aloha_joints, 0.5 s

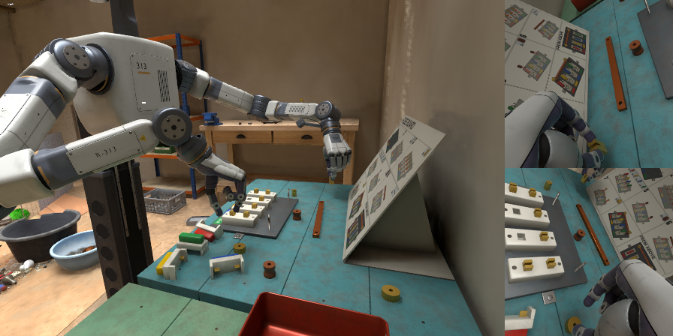R joints 20 50 -31 123 55 -69 0, 451 -178 897, 0 0 -100, 69 72 0, 13, tips 15 27 124, 15 66 126, 6 43 74, -10 41 66, -21 39 60. L joints 57 41 -60 71 92 -62 -49, 630 218 874, 0 0 -100, -41 91 0, 1, tips 15 -35 124, 16 -60 125, 7 -44 68, -10 -40 60, -21 -39 55. Torso joints 725. Base. Camera 734 -684 1138, -38 89 -25, 92 38 -5
[0.996, 0.714, -1.052, 1.246, 1.599, -1.073, -0.852, 0.01, 0.015, -0.035, 0.124, 0.016, -0.060, 0.125, 0.007, -0.044, 0.068, -0.010, -0.040, 0.060, -0.021, -0.039, 0.055, 0.351, 0.872, -0.545, 2.154, 0.964, -1.198, 0.003, 0.13, 0.015, 0.027, 0.124, 0.015, 0.066, 0.126, 0.006, 0.043, 0.074, -0.010, 0.041, 0.066, -0.021, 0.039, 0.060, 0.725, 0.000, 0.000, 0.000]

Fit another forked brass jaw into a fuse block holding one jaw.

[0.940, 0.794, -1.103, 1.738, 1.500, -1.079, -0.608, 0.00, 0.016, -0.045, 0.121, 0.017, -0.052, 0.123, 0.007, -0.044, 0.064, -0.010, -0.041, 0.056, -0.021, -0.041, 0.052, 0.350, 0.872, -0.545, 2.154, 0.964, -1.198, 0.003, 0.13, 0.015, 0.027, 0.124, 0.015, 0.066, 0.126, 0.006, 0.043, 0.074, -0.010, 0.041, 0.066, -0.021, 0.039, 0.060, 0.725, 0.000, 0.000, 0.000]
